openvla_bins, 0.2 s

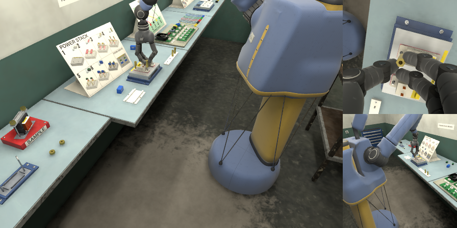R -141 -320 1391, 5 79 61, -99 -6 15, 0, tips 0 -13 176, 15 14 178, -15 4 175. Base. Camera 1579, 3 -77 -63

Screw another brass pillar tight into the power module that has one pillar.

128 128 128 122 128 127 0 128 128 128 128 128 128 128 128 128 128 128 128
